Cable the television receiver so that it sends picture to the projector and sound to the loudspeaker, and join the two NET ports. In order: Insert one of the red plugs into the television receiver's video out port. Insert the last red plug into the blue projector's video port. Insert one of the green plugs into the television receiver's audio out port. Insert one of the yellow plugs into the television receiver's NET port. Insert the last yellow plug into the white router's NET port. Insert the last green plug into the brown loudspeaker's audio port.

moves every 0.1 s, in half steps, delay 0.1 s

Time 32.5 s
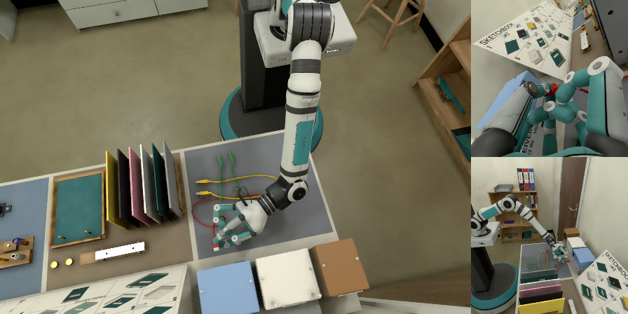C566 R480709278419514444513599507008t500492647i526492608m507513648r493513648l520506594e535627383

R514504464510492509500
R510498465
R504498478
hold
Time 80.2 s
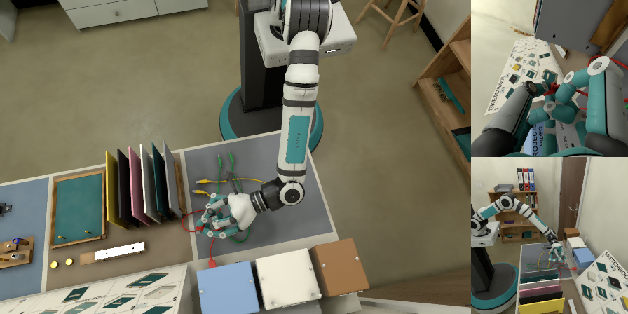C566 R469704288409523466538579452007t500490648i526492608m506510647r494510647l520506593e533622386

R513506485524482517500
R512508487526480520500
R514510487526480520500
R516510488524482519500
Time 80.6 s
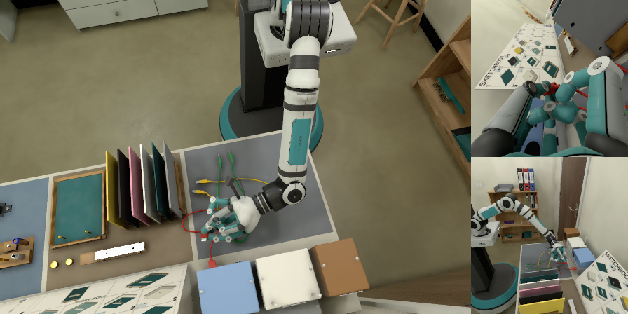C566 R473706284412517456529593477007t500490648i526492608m506510647r494510647l520506593e534625384

R516508488524482519500
R516510486524482519500
R518512486524482519500
R520512487524482519500
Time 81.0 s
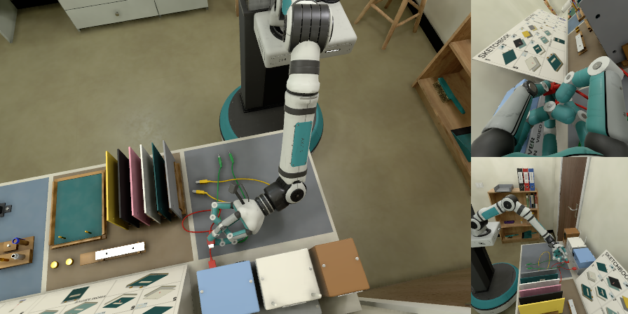C566 R476708280415514448518598496007t500490648i526492608m506510647r494510647l520506593e534626384

R520510479522484518500
R519508470519488515500
R514506464510492509500
R508500465
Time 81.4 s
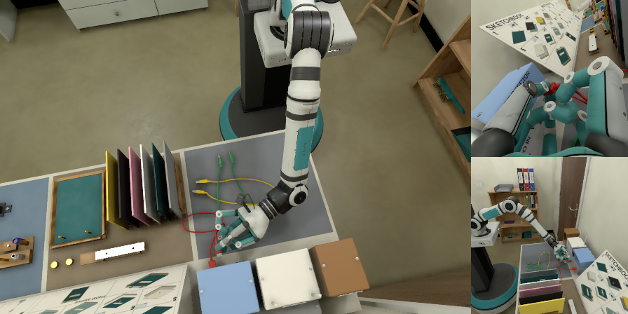C566 R481711273420511441505599513007t500490648i526492608m506510647r494510647l520506593e536631381

R504496478
hold
hold
hold
R501498498496502499500
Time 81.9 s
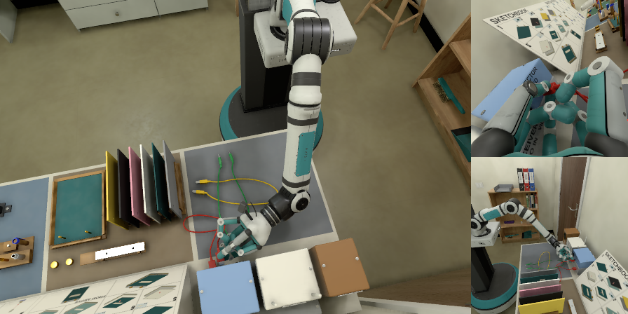C566 R482711270420511441505599513007t500490648i526492608m506510647r494510647l520506593e536632380

R504496495492504500500
R502496494
R499498498
R499496498
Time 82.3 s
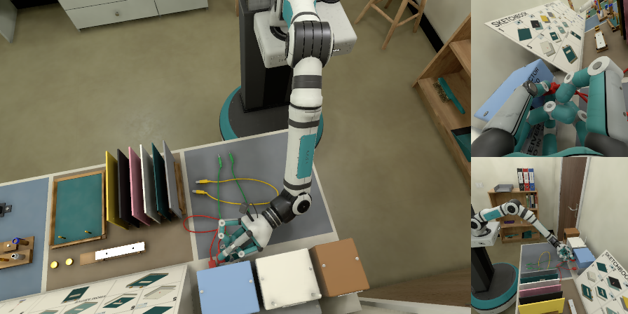C566 R482711269419509442505599509007t500490648i526492608m506510647r494510647l520506593e536634379

R501496498
R502498499
R502498499
R502500501
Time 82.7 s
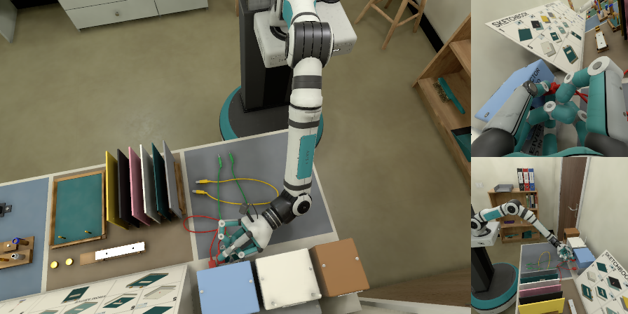C566 R482711269419509442505599509007t500490648i526492608m506510647r494510647l520506593e537635379

hold
R499502502
R498500501501500498500
R498498499502500494500
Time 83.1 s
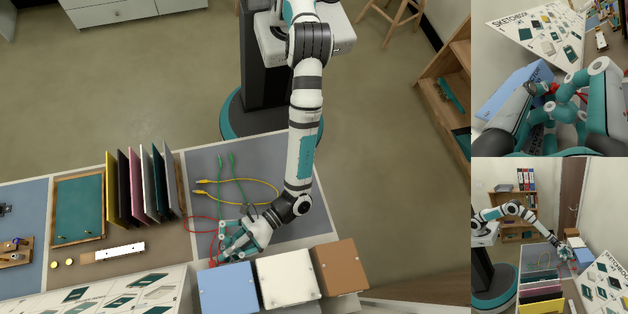C566 R483711269419509442505599509007t500490648i526492608m506510647r494510647l520506593e537635379

R498496499501500490500
R498496499501500498500
R500498500500500508500
R502500501499500512500
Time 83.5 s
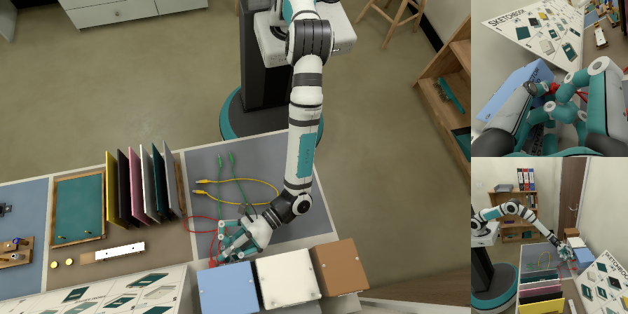C566 R482711269419512442508599510007t500490648i526492608m506510647r494510647l520506593e536634380

R502500501497498512500
R501498498499498504500
R499498498502500494500
R498498499500500492500
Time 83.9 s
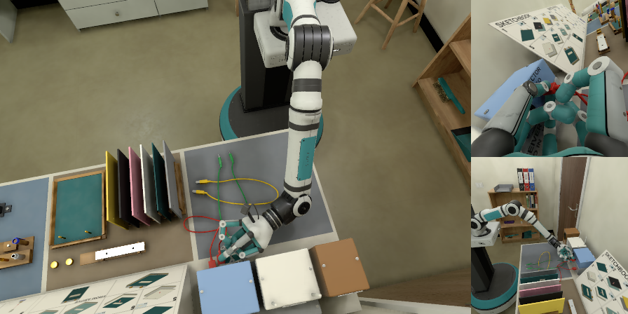C566 R483711268419507442502600509007t500490648i526492608m506510647r494510647l520506593e537636379

hold
hold
R499496498503500490500
R499494496503500482500
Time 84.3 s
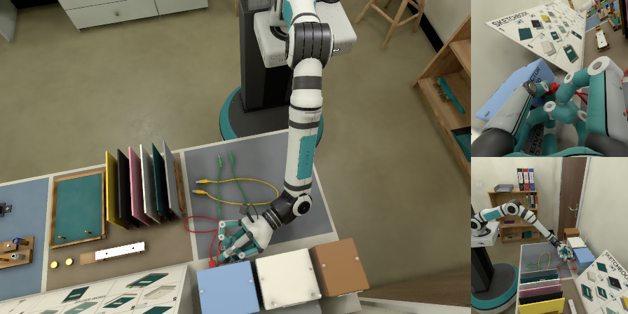C566 R483711268419510442506599509007t500490648i526492608m506510647r494510647l520506593e536634380

R499494496502500486500
R499498496501500496500
R500500494500500508500
R500502494497498518500
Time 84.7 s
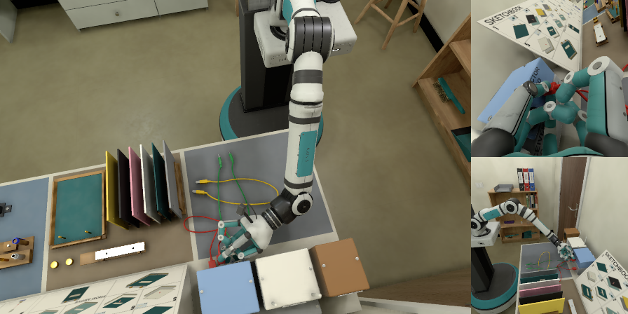C566 R483710268420516443512599510007t500490648i526492608m507510647r495511647l520506593e537633380

R500504494496498522500
R500504494496500522500
R502502494498500514500
Rl499501501
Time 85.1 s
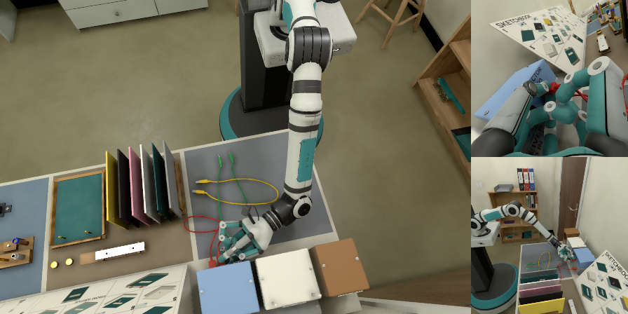C566 R483711268418502442498600507007t500490648i526492608m507511647r495510647l520506592e537639378

R502496494502498492500l499501502
R500496494503498482500l498501503
Rl498500504
R500496494501500496500l498499505
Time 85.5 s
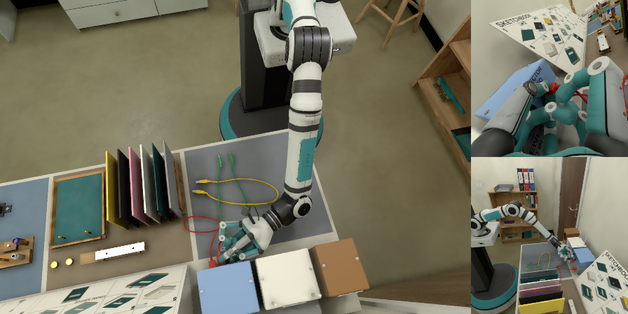C566 R483711268419508442504600508007t500490648i526492608m507511647r495511647l520508592e537636379

hold
hold
R500498500
R499498502
